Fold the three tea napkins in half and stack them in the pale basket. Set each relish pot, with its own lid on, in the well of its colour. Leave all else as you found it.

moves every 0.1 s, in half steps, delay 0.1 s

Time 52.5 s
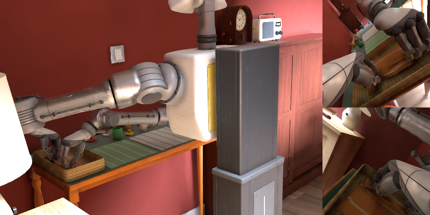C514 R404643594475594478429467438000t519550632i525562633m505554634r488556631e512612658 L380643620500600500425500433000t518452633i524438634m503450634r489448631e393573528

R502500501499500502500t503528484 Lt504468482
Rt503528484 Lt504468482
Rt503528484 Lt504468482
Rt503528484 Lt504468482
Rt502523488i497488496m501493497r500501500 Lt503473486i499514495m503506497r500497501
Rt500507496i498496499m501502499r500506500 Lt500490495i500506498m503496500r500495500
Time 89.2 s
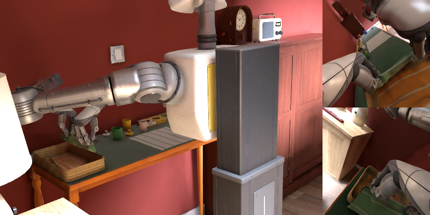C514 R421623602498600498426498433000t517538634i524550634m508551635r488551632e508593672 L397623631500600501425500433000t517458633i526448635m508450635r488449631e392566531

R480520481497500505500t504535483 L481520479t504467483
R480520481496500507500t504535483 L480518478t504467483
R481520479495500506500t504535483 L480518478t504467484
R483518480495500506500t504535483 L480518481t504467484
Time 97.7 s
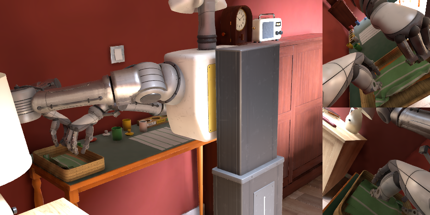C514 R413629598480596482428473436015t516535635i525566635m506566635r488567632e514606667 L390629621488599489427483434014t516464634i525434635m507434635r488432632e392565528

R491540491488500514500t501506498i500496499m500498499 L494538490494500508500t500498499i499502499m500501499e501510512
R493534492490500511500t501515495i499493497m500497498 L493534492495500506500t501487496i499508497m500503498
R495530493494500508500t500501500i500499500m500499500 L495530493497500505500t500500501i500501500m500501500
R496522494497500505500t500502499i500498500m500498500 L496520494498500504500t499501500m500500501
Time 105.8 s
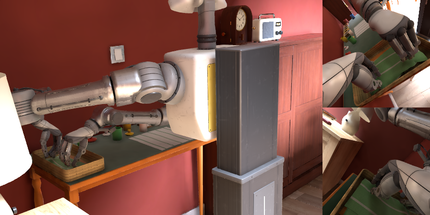C514 R406637593473593476430463438010t516537635i525564636m506564635r488564632e514612660 L381635613484598487427480435010t516463634i525436635m507436635r488436632e392565523

R510456503511500488500t499496500i500504500m500504500r500504500 L511464510507500490500t499505500i500495500m500495500r500495500
R513458505512500486500t500499500i500501500m500501500r500501500 L513464513509500491500t500502500i500499500m500499500r500498500
R519460507513500487500t499496500i500504500m500504500r500504500 L518466518508500493500t499504500i500496500m500496500r500496500e498494508
R526462511513498487500t500499500i500501500m500501500r500501500 L520468522506500492500t500501500i500499500m500499500r500499500e497492514
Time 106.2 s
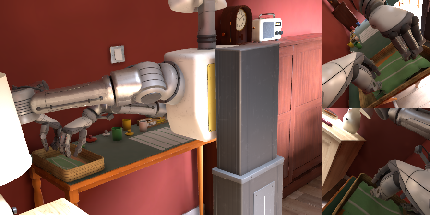C514 R408628594482597483427475436016t516534635i525567636m506567635r488567632e509604663 L382628615492599493426489434018t516467634i525432635m507432635r488431632e392564523

R531466514513498484500t499496500i500504500m500504500r500504500 L525468526506500492500t499504500i500495500m500495500r500496500
R535468515513500484500t500499500i500501500m500501500r500501500 L530468529506500492500t500501500i500499500m500498500r500499500
R533474514512500486500t499496500i500503500m500503500r500504500 L529472528505500494500t499504500i500496500m500496500r500496500
R532480512511500488500t500499500i500501500m500501500r500500499 L526478524t500501500i500499500m500499500r500499500
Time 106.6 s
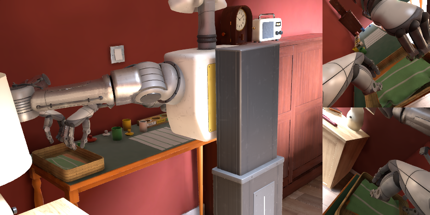C514 R414621597492599493426490434022t515531635i525570636m506570635r488571632e506595667 L387622621498600498425497434025t515470634i525429635m507429635r488428632e392562525

R524486510509500491500t499496500i500504500m500504500r500503500 L520484519502500496500t499505500i500495500m500496500r500496500
R519490507505500494500t499494499i500506500m500506500r500506500 L515488514t499505500i500496500m500496500r500496500
R512494504 L510492507t499504500i500496500
R506496501501500498500
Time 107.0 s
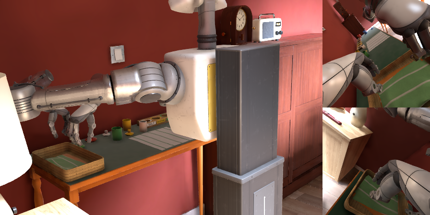C514 R420618599499600499425499433030t515528635i525574636m506574635r488574631e505591669 L391618625500600500425500434033t515474634i525425635m507425635r488425632e391562527

R503498499t500499500 L503498499502498501500
hold
hold
R515498510 L515496510
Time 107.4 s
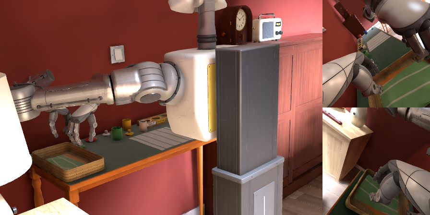C514 R420618599500600500425500434037t514524634i525577636m506577635r488578631e505590670 L391618626500600500426500433036t514475634i525423635m507423635r488423632e391562527

R528498521t500499500i500501500m500501500 L530496520t500501500i500499500m500499500r501499500
R544498533 L549498531
R556498540i500501500m500501500r500501500 L561498540m500499500r500499500
R566498547e554516543 L570498547t500501500m500499500r500499500e499506542
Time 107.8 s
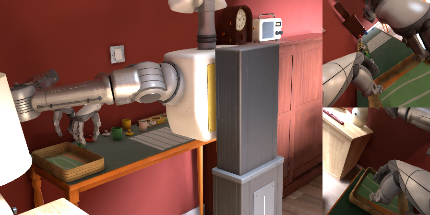C514 R425618604500600500425500434038t514524634i525578636m506578635r488578631e509591674 L397618630500600500426500433037t514476634i525422635m507423635r489422632e391563530

R572498552t500499500i500501500m500501500r500502500e562516545 L578498550t500501500i500499500m500499500r500498500
R573498555501498498500e566510547 L579496553t500501500r500499500
R572498557t500499500i500501500m500501500 L578498555t500501500i500499500m500499500r500499500
R573498555t500499500 L576498554t500501500
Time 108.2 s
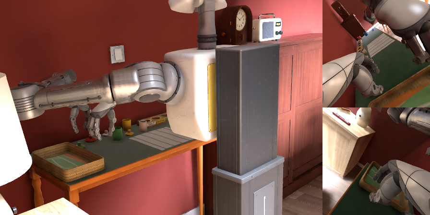C514 R439618614499600500426499433040t514523634i525579636m506579635r488580632e523595684 L412618640500600500426500433039t514477634i525421635m507422635r489421632e391564539

R573500555t500499500i500501500m500501500r500501500 L576498554500502500500t500502500i500499500m500499500r500499500
R572500557t500499500 L575498556m500499500
R570498556t500499500i500501500m500501500 L575498556i500499500m500499500r500499500
R570498556t500499500m500501500 L575496556
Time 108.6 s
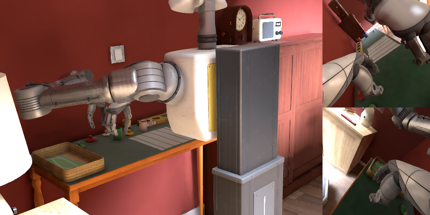C514 R454618627500600500426500433041t514522634i525580636m507580635r488581632e539595693 L428618653500600499425500434042t514478634i525420635m507420635r489420632e393567552

R570498556t500498500i500501500m500501500r500501500 L573498555t500501500i500499500m500499500r500499500e520506571
R570500558m500501500 L572498557
R568500557i500501500m500501500 L572498557t500501500i500499500m500499500r500499500
R568500557 L571498558t500501500i500499500
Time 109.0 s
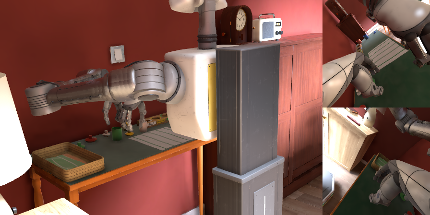C514 R468618639500600500426500433044t514521634i525581636m507581635r488581632e558593700 L443618665500600499425499434044t514479634i525419635m507419635r489419632e397568567

R568500557t500499500i500501500m500501500r500501500 L571502558t500501500i500499500m500499500r500499500
R570506560i500501500 L572504561t500501500i500499500m500499500r500499500
R572510561500502500500t500499500i500501500m500501500r500502500 L573510564503502499500t500501500i500499500m500499500r500499500
R572516561t500499500i500501500m500501500e601484495 L573516564t500501500i500499500m500499500r500499500e552510575
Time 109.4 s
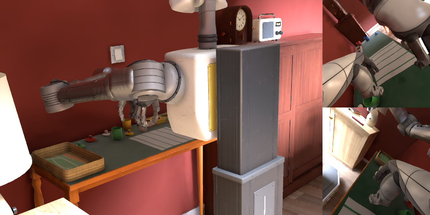C514 R483619652500600500426500433046t514520634i525582636m507582635r488582632e578589704 L458619678500600499425499434045t514480634i525418635m507418635r489418632e405571583

R570520560t500499500i500501500m500501500 L571520563t500501500i500499500m500499500r500499500
R568526557t500499500 L569524559t500501500r500499500
R562530551500502500500 L563530557503502499500t500501500
R553534545 L555534550
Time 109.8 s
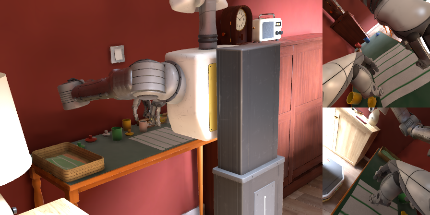C514 R498623665499600500425499434048t513519634i525583636m507583635r488584631e600584702 L473623693500600499425500434047t513481634i525417635m507417636r489417632e416573598

R545538539 L545538543
R532544530 L534544531
R524548519 L523548521
R515544510 L513544513
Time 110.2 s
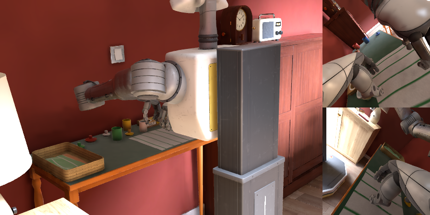C514 R508632674499600499425499434048t513519634i525583636m507583635r488584631e612582698 L484632703501600500424500435048t513481634i525417635m507417636r489417632e428577608

R509532505 L507534508
R504516502 L504518502
L501504498
hold
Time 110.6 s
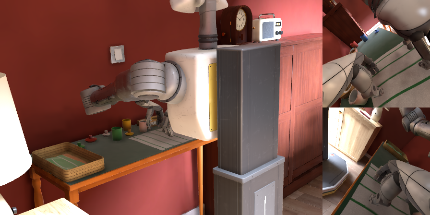C514 R510639677499600499425499434048t513519634i525583636m507583635r488584631e615584696 L486639705501600500424501435048t513481634i525417635m507417636r489417632e432582610

hold
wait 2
R497498496 L498498495
L496498494
hold
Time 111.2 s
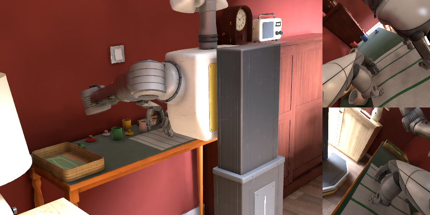C514 R510639676499600500425499434048t513519634i525583636m507583635r488584631e615585696 L486639705501600500424501435048t513481634i525417635m507417636r489417632e432582610

R500498496 L499496497
hold
R499500497 L501498498
R499506497 L499506497
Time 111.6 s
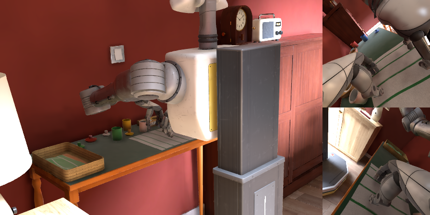C514 R510639676499600500425499434048t513519634i525583636m507583635r488584631e614585696 L486639705501600500424501435048t513481634i525417635m507417636r489417632e432582609

R500514496 L499514497
R503518495500502500500 L499518497
R502518496 L501516498
R500516496 L501516498e506504501
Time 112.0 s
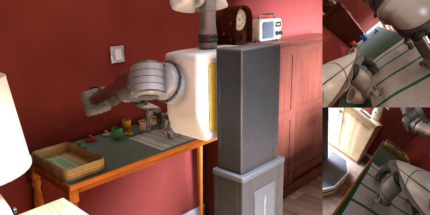C514 R510642676499600499424499435048t513519634i525583636m507583635r488584631e615586696 L485642705501600500424501435048t513481634i525417635m507417636r489417632e432583609

R500516496 L501516498
L499508497
hold
hold
